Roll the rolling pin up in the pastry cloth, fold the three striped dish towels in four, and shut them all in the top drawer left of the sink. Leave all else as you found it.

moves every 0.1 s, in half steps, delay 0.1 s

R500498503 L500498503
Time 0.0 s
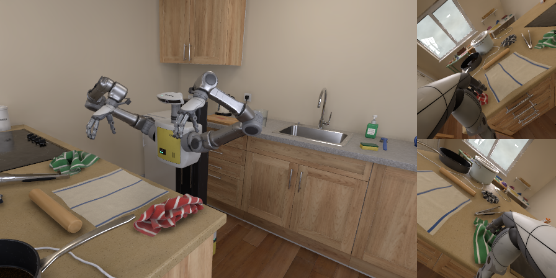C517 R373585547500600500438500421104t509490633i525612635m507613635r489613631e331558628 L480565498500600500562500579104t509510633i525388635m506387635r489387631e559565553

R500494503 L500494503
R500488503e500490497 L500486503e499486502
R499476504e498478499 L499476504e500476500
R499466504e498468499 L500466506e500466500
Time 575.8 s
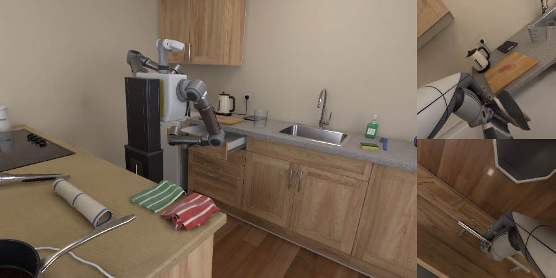C517 R478649722562510578494599492000t519550632i524558636m506550633r488553632e520614649 L457557781500600500438500422000t517458633i525443635m506443635r489448632e353488763

Rt503527485 Lt501489496
Rt503527485 Lt501489496
Rt503527485 Lt501489496
Rt503527485 Lt501489496
Rt503527485 Lt501489496
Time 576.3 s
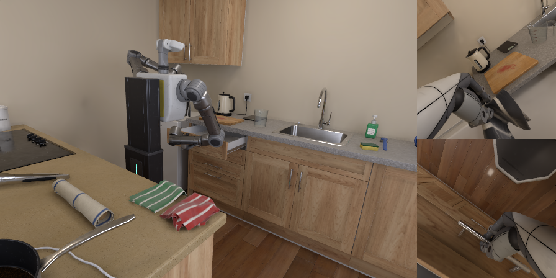C517 R478649722562510578494599492000t519550632i524558636m506550633r488553632e520614649 L457557781500600500438500422000t517458633i525443635m506443635r489448632e353488763

Rt503527485 Lt501489496
Rt503527485 Lt501489496
Rt503527485 Lt501489496
Rt503527485 Lt501489496
Rt503527485 Lt501489496
Rt503527485 Lt501489496
Rt503527485 Lt501489496
R495500493t503527485 Lt501489496
R489500485t503527485 Lt501489496
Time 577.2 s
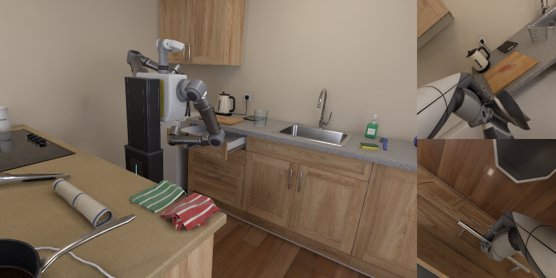C517 R478649722562510578494599492000t519550632i524558636m506550633r488553632e520614649 L457557781500600500438500422000t517458633i525443635m506443635r489448632e353488763

R484500478t503527485 Lt501489496
R481500473t503527485 Lt501489496
R480500472t503527485 Lt501489496
R478500473t503527485 Lt501489496
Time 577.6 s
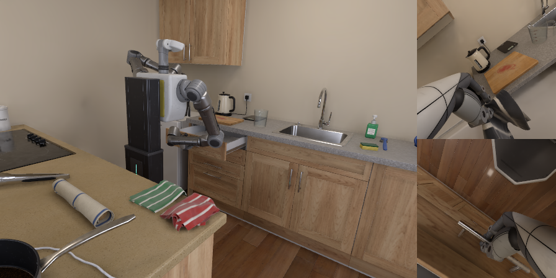C517 R475649719562510578494599492000t519550632i524558636m506550633r488553632e518615648 L457557781500600500438500422000t517458633i525443635m506443635r489448632e353488763

R480500475t503527485 Lt501489496
R481500476t503527485 Lt501489496
R480500475t503527485 Lt501489496
R480500475t503527485 Lt501489496
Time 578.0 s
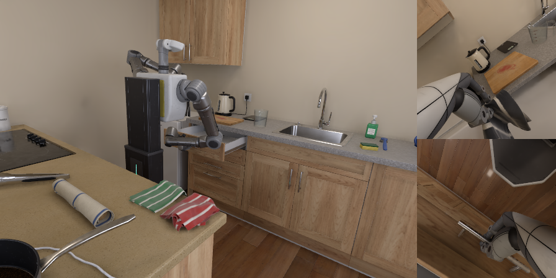C517 R472649715562510578494599492000t519550632i524558636m506550633r488553632e516616646 L457557781500600500438500422000t517458633i525443635m506443635r489448632e353488763

R481500476t503527485 Lt501489496
Rt503527485 Lt501489496
R494500492t503527485 Lt501489496
Rt503527485 Lt501489496
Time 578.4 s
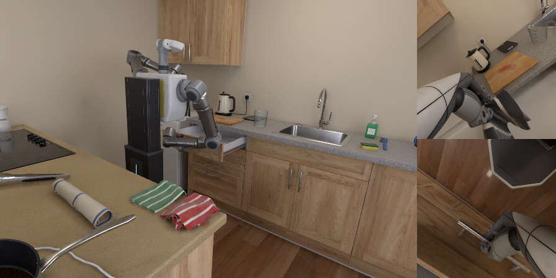C517 R469649712562510578494599492000t519550632i524558636m506550633r488553632e514618645 L457557781500600500438500422000t517458633i525443635m506443635r489448632e353488763

Rt503527485 Lt501489496
Rt503527485 Lt501489496
Rt503527485 Lt501489496
R495500493t503527485 Lt501489496
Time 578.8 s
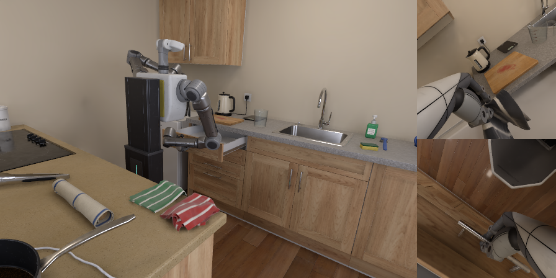C517 R469649712562510578494599492000t519550632i524558636m506550633r488553632e514618644 L457557781500600500438500422000t517458633i525443635m506443635r489448632e353488763

R491500487t503527485 Lt501489496
R486500483t503527485 Lt501489496
R483500480t503527485e488510487 Lt501489496
R484500481t503527485e484514478 Lt501489496
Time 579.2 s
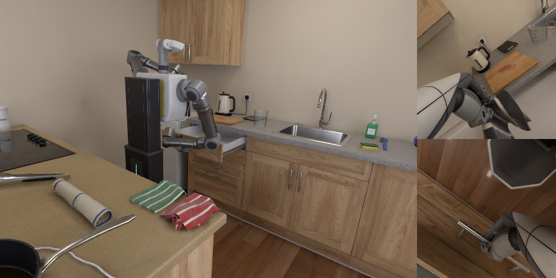C517 R468649710562510578494599492000t519550632i524558636m506550633r488553632e513618644 L457557781500600500438500422000t517458633i525443635m506443635r489448632e353488763

R484500481t503527485e484514476 Lt501489496
R487500484t503527485e486512480 Lt501489496
R491500489t503527485 Lt501489496
R495500493t503527485 Lt501489496
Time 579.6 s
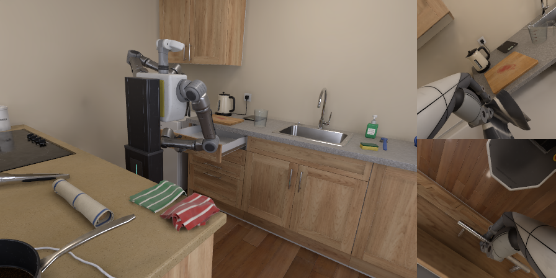C517 R466649707562510578494599492000t519550632i524558636m506550633r488553632e510621640 L457557781500600500438500422000t517458633i525443635m506443635r489448632e353488763

Rt503527485 Lt501489496
Rt503527485 Lt501489496
Rt503527485 Lt501489496
Rt503527486 Lt501489496
Rt503527486 Lt501489496
Rt503527485 Lt501489496
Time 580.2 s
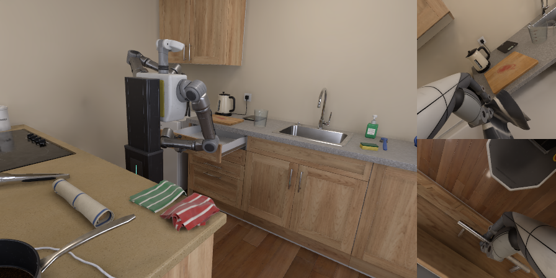C517 R466649707562510578494599492000t519550632i524558636m506550633r488553632e510621639 L457557781500600500438500422000t517458633i525443635m506443635r489448632e353488763

Rt503527485 Lt501489496
Rt503527485i497480491 Lt501489496
Rt503527485 Lt501489496
Rt503527485i497479490 Lt501489496
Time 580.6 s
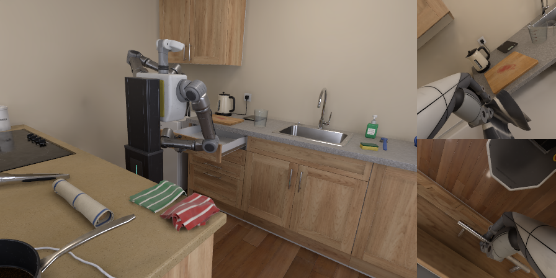C517 R466649707562510578494599492000t519550632i524558636m506550633r488553632e510621639 L457557781500600500438500422000t517458633i525443635m506443635r489448632e353488763

Rt503527485i498477489 Lt501489496
Rt503527486i497478490 Lt501489496
Rt503527486i496480491 Lt501489496
Rt503527485 Lt501489496
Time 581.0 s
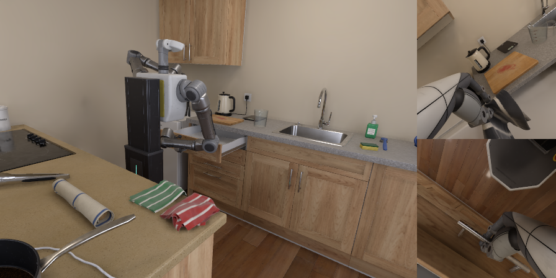C517 R466649707562510578494599492000t519550632i525558636m506550632r488553632e510621639 L457557781500600500438500422000t517458633i525443635m506443635r489448632e353488763

R497500495t503527485i495481491 Lt501489496
R494500492t503527485i496479490 Lt501489496
R489500488t503527486i495480491m500496498e489508482 Lt501489496
R489500485t503527485e484512476 Lt501489496
R487500484t503527486i494482492e484512476 Lt501489496
R490500484t503527485i492484493e486512477 Lt501489496
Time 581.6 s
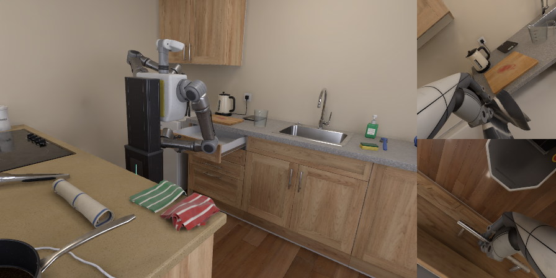C517 R465649706562510578494599492000t519551632i529556635m506550633r488552632e508622637 L457557781500600500438500422000t517458633i525443635m506443635r489448632e353488763

R490500484t503526486m500496498e486510477 Lt501489496
R492500488t503526486i493481492e489508485 Lt501489496
Rt503526486i495479490 Lt501489496
Rt503526486i494480491 Lt501489496
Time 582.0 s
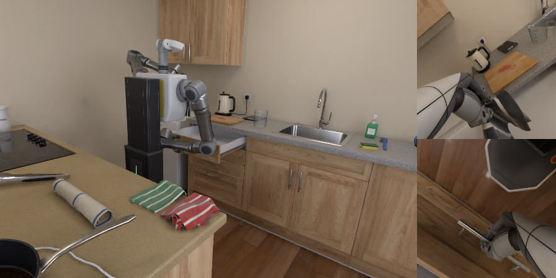C517 R463649704562510578494599492000t519552632i527558636m506549632r488552632e506624632 L457557781500600500438500422000t517458633i525443635m506443635r489448632e353488763

Rt503526486i492483492 Lt501489496
Rt503526486i494481491 Lt501489496
Rt503526486i496478490 Lt501489496
Rt503526486i497476489 Lt501489496
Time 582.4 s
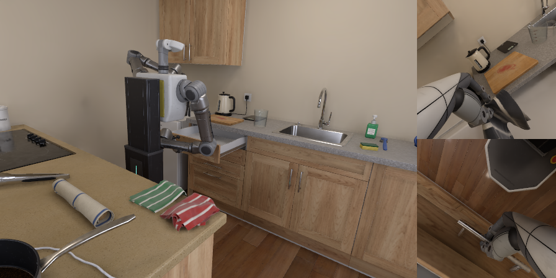C517 R463649704562510578494599492000t519551632i523559636m506549632r488552632e505624632 L457557781500600500438500422000t517458633i525443635m506443635r489448632e353488763

R494500492t503526486e495502490 Lt501489496
R492500488t503526486i495478490e487506481 Lt501489496
R490500484t503526486i494480491e486508477 Lt501489496
R490500484t503526486e484510476 Lt501489496
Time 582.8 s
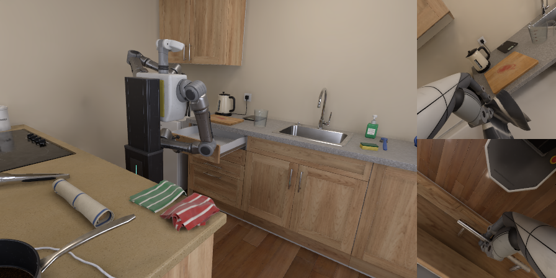C517 R462649703562510578494599492000t519552632i527557636m506549632r488552632e504625631 L457557781500600500438500422000t517458633i525443635m506443635r489448632e353488763

R490500484t503526486e484508476 Lt501489496
R490500484t503526486e484508478 Lt501489496
Rt503526486e489506485 Lt501489496
Rt503526486 Lt501489496
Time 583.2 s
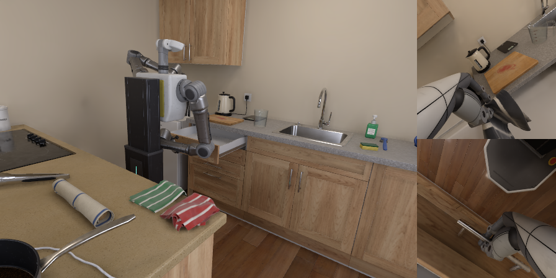C517 R461649701562510578494599492000t519552632i528557636m506549632r488552632e501627626 L457557781500600500438500422000t517458633i525443635m506443635r489448632e353488763

Rt503526486 Lt501489496
Rt503526486i493480490 Lt501489496
Rt503526486 Lt501489496
Rt503526486i493479490 Lt501489496
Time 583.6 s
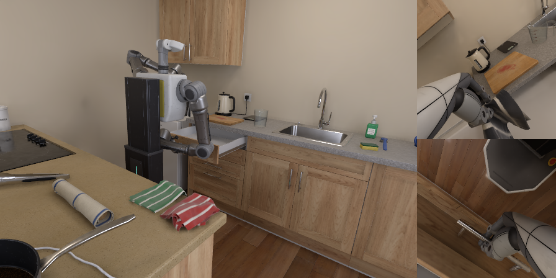C517 R461649701562510578494599492000t519552632i527557636m506549632r488552632e500627625 L457557781500600500438500422000t517458633i525443635m506443635r489448632e353488763

Rt503526486 Lt501489496
Rt503526486 Lt501489496
Rt503526486 Lt501489496
Rt503526486 Lt501489496
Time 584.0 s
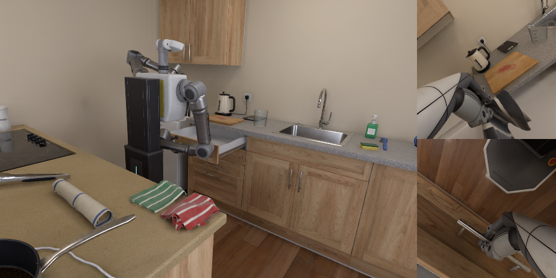C517 R460649701562510578494599492000t519552632i528557636m506549632r488552632e500627625 L457557781500600500438500422000t517458633i525443635m506443635r489448632e353488763

Rt503526486 Lt501489496
Rt503526486 Lt501489496
Rt503526486 Lt501489496
Rt503526486i492479490 Lt501489496
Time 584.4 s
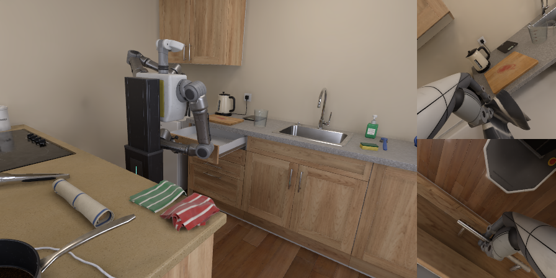C517 R460649701562510578494599492000t519552632i528557636m506549632r488552632e500627625 L457557781500600500438500422000t517458633i525443635m506443635r489448632e353488763

Rt503526486 Lt501489496
Rt503526486 Lt501489496
Rt503526486i494477489 Lt501489496
Rt503526486i494477489 Lt501489496
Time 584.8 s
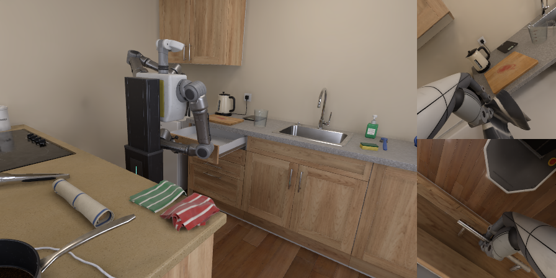C517 R461649701562510578494599492000t519552632i526558636m506549632r488552632e500627625 L457557781500600500438500422000t517458633i525443635m506443635r489448632e353488763

Rt503526486 Lt501489496
Rt503526486 Lt501489496
Rt502523487i495478490 Lt501489496
Rt501511495i498490496m500498499r500499500 Lt501489496
Rt500499500i500501500m500501500r500501500 Lt501489496
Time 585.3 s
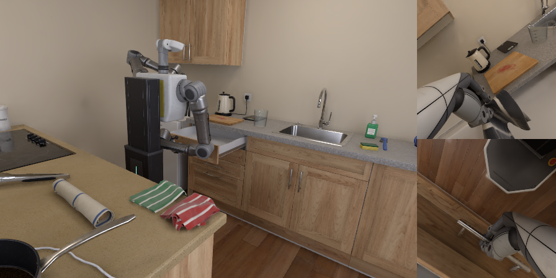C517 R461649701562510578494599492000t519552632i526558636m506549632r488552632e500627625 L457557781500600500438500422000t517458633i525443635m506443635r489448632e353488763

Lt501489496
Rm500501500r500501500 Lt501489496
Rt500499500i499500500m500502500r500501500 Lt501489496
Rt500498500i499501499m500504500r500503500 Lt501489496
Rt498491501i500504499m500510502r500508500 Lt501489496
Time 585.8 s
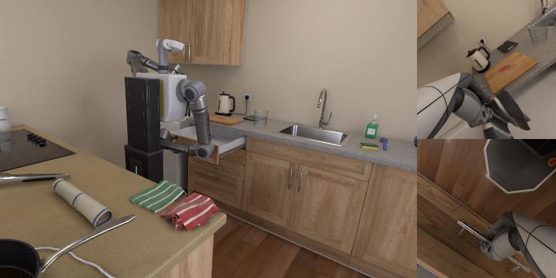C517 R460649701562510578494599492000t519550632i526561637m506550632r488553632e500627625 L457557781500600500438500422000t517458633i525443635m506443635r489448632e353488763

Rt497486502i500507500m500510502r500510499 Lt501489496
Rt497482502i499508499m501515503r501513500 Lt501489496
Rt497485501i499509499m501516502r501509500 Lt501489496
Rt498488501i500509500m500515502r500511500 Lt501489496
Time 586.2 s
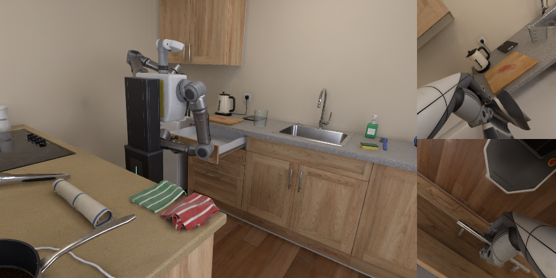C517 R460649700561510578494599492011t516537634i525567636m506561634r488564631e500627625 L457557781500600500438500422000t517458633i525443635m506443635r489448632e353488763

Rm500509501r500509500 Lt501489496
Ri500503500r500506500 Lt501489496
Rt500499500 Lt501489496
Lt501489496
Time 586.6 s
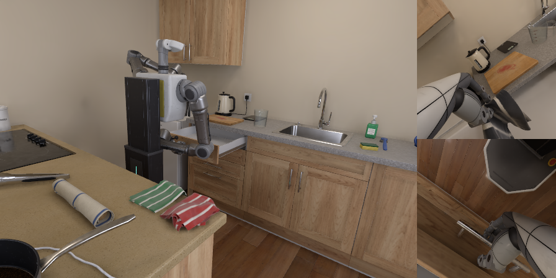C517 R460649701562510578494599492034t514525634i525576636m507576636r489576631e500627625 L457557781500600500438500422000t517458633i525443635m506443635r489448632e353488763

Lt501489496
Lt501489496
Lt501489496
Lt501489496
Lt501489496
Lt501489496
R494498489499500502500e491504487 Lt501489496
R486496480496500505500e475508465 Lt501489496
R481494473493500505500e464512453 Lt501489496
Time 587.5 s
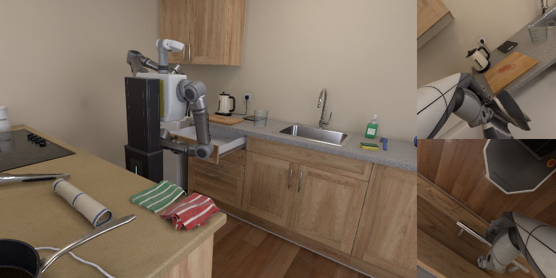C517 R459649699561512578493599491035t514525634i525576635m507576636r489576631e499627624 L457557781500600500438500422000t517458633i525443635m506443635r489448632e353488763

R480494472493500505500e460510452 Lt501489496
R480496472492500506500e460508452 Lt501489496
R481496473492500506500e458506451 Lt501489496
R487496478e469504465 Lt501489496
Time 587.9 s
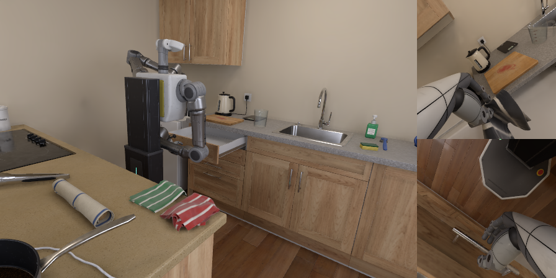C517 R455648694561519577488598485035t514525634i525576635m507576636r489576631e491629614 L457557781500600500438500422000t517458633i525443635m506443635r489448632e353488763

Lt501489496
Lt501489496
Lt501489496
Lt501489496
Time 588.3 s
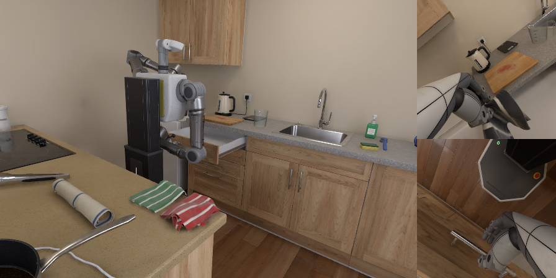C517 R454648692560521577487598484035t514525634i525576635m507576636r489576631e487630609 L457557781500600500438500422000t517458633i525443635m506443635r489448632e353488763

Lt501489496
Lt501489496
Lt501489496
R500496497 L501494496t501489496
R500486497e500486500 L501484496t501489496e500486500
R500472497e500470500 L500470497t501489496e502470501
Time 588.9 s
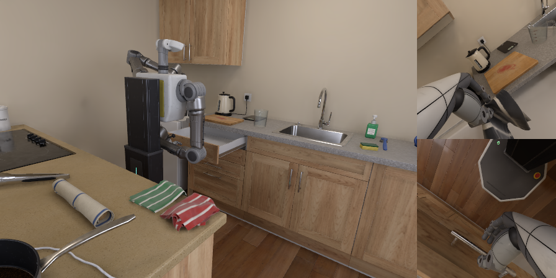C517 R454648692560520577488598484035t514525634i525576635m507576636r489576631e487630609 L457557781500600500438500422000t517458633i525443635m506443635r489448632e353488763

R501458498e499458502 L500456497t501489496e500458500
R501448498e497458503 L500446497t501489496e498456499
R500444497e497458503 L501444496t501489496e498456499
R500452497e499458502 L501450496t501489496e500456500
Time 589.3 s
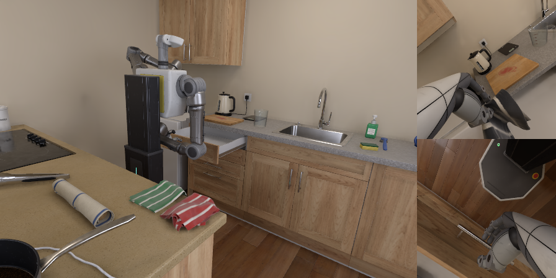C517 R454640692560520577488598484035t514525634i525576635m507576636r489576631e487622609 L457549781500600500438500422000t517458633i525443635m506443635r489448632e353480762

R500458497e499458502 L501456496t501489496e502458501
R501460498e499458502 L500458497t501489496e502460501
R501458498e500458503 L500456497t501489496e502458501
R500456497e500458503 L501454496t501489496e502458501
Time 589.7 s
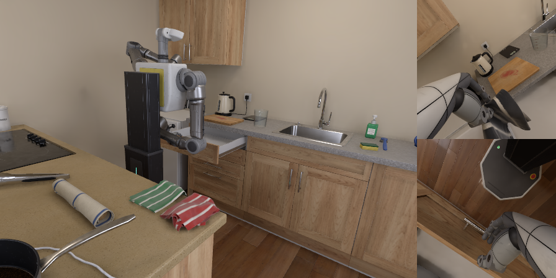C517 R454630692560521577488598484035t514525634i525576635m507576636r489576631e487613609 L457539781500600500438500422000t517458633i525443635m506443635r489448632e353471762

R500458497e500458500 L501458496t501489496e502458501
R500458497e500458500 L501458496t501489496e502458501
R500462497e502458501 L500460497t501489496e502460501
R500470497e503458500 L500468497t501489496e502462504
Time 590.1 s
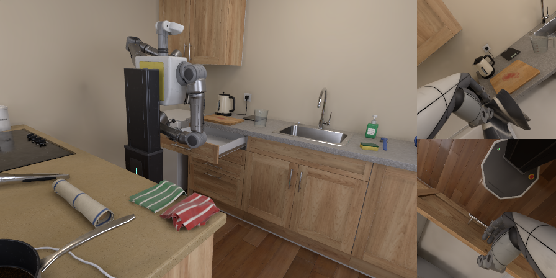C517 R454621692560520577488598484035t514525634i525576635m507576636r489576631e487604609 L457530781500600500438500422000t517458633i525443635m506443635r489448632e353462762

R501484498e501474498 L500484497t501489496e503478503
Re500492500 Lt501489496
Lt501489496
Lt501489496
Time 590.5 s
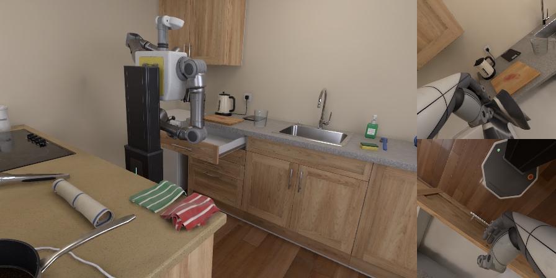C517 R454617692560520577488598484035t514525634i525576635m507576636r489576631e487598609 L457526781500600500438500422000t517458633i525443635m506443635r489448632e353456763

Lt501489496
L501496496t501489496
Lt501489496
Lt501489496
Lt501489496
R500498497 Lt501489496
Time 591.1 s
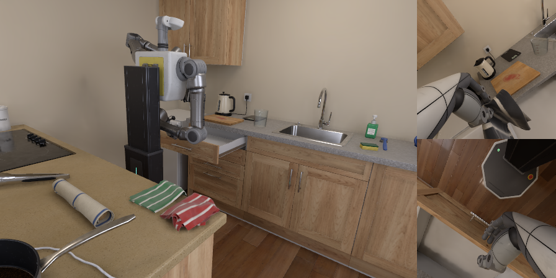C517 R454617692560520577488598484035t514525634i525576635m507576636r489576631e487599609 L457526781500600500438500422000t517458633i525443635m506443635r489448632e353456763

Lt501489496
R503494500500500503500 Lt501489496
R522476511499500507500e493500486 L501504496499500502500t501489496
R541456523501502511500e496500486 L502510494497500503500t501489496
R553450527501504514500 L504514493497498503500t501489496
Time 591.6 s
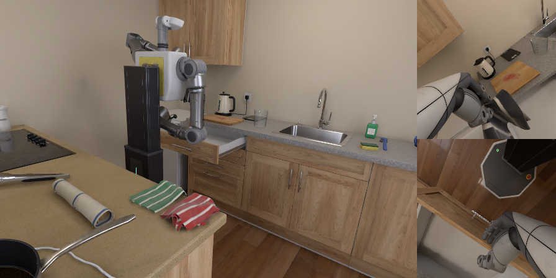C517 R457614694560523577484597483035t514525634i525576635m507576636r489576631e487599608 L457527781500600499438499422000t517458633i525443635m506443635r489448632e354456763

R559454530500504516500 L505516491497498503500t501489496
R565464529500506518500 L507518492497500503500t501489496
R566472528500508524500 L507516492496500505500t501489496
R571474527501508527500e543494511 L506516490496500505500t501489496
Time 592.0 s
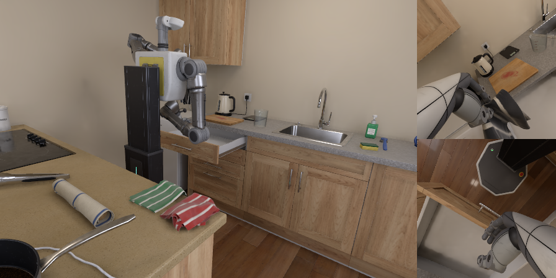C517 R470606701559531574470594484035t514525634i525576635m507576636r489576631e490598609 L458531780497600497439496421000t517458633i525443635m506443635r489448632e356457764

R574476524502508528500e548494512 L506516487496500502500t501489496
R577480521501510527500e540494506 L509518487496500502500t501489496
R574482519501510527500e529496504 L509520487496500505500t501489496
R569480515503512527500e521496500 L509520487496500505500t501489496
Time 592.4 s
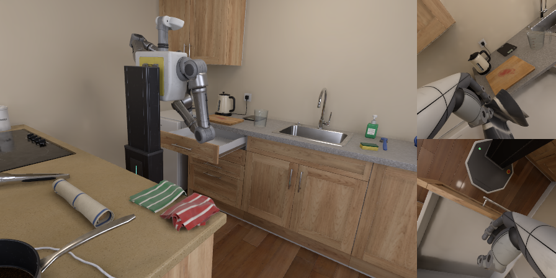C517 R486602706556543571450586487035t514525634i525576635m507576636r489576631e499597610 L460535778495600493439491421000t517458633i525443635m506443635r489448632e360457766

R565480511503514527500e514498502 L509522484495500503500t501489496
R562482508502516528500 L510522482495500503500t501489496
R560482507502518528500 L511524481495500503500t501489496
R559482506503518527500 L513524479495500503500t501489496
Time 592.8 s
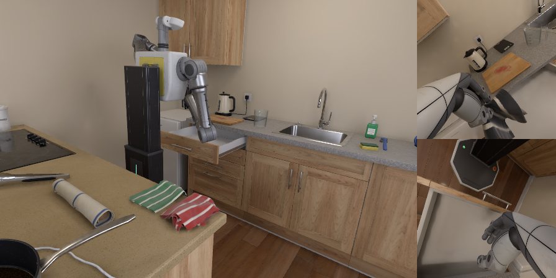C517 R499599709553554566432573495035t514525634i525576635m507576636r489576631e503597610 L462541775492599489439487422000t517458633i525443635m506443635r489448632e364458768

R557482504503518527500 L515524476496500505500t501489496
R557482502503518527500e519494506 L514524475496500505500t501489496
R555482500503518527500e520494507 L515526473495500503500t501489496
R552484498503518527500e516496506 L515526473495500503500t501489496
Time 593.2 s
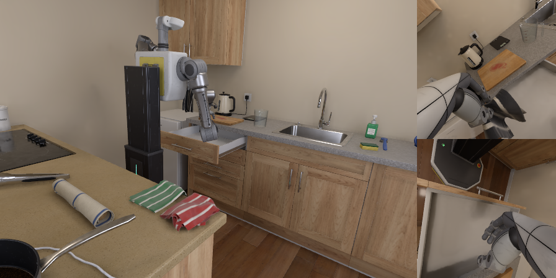C517 R512595710549563560419558506035t514525634i525576635m507576636r489576631e505596611 L464547771489598486440482422000t517458633i525443635m506443635r489448632e371459770

R549486498502518528500e526494504 L514526475495500503500t501489496
R548486496501520527500e538490501 L512526474495500503500t501489496
R548486496500522524500e529492504 L514524475t501489496
R545486497500524524500 L514522475497500503500t501489496
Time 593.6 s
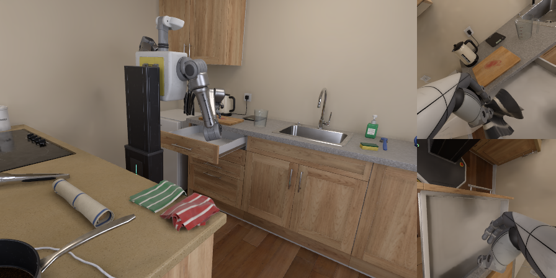C517 R522593709544572554410540519035t514525634i525576635m507576636r489576631e511594612 L467553766486597482440477423000t517458633i525443635m506443635r489448632e377461773

R541488498499524523500 L514522475496500505500t501489496
R541490498497524521500 L514524475495500503500t501489496
R542490497497524521500e522492511 L514524475496500502500t501489496
R541490496497524521500e534488500 L514522475496500502500t501489496
